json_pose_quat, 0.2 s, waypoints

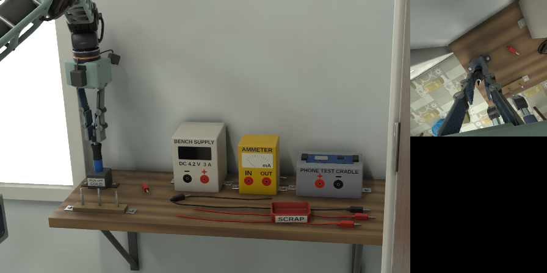R 673 18 142, 2 0 -100, -17 -99 0, 20. Base. Camera -754 -712 664, 90 28 -33, 29 -96 -4
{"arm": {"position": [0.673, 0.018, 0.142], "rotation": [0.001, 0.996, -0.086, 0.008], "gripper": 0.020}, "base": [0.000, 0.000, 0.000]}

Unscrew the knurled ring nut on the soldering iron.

{"arm": {"position": [0.672, 0.018, 0.140], "rotation": [0.003, 0.996, -0.087, 0.004], "gripper": 0.012}}
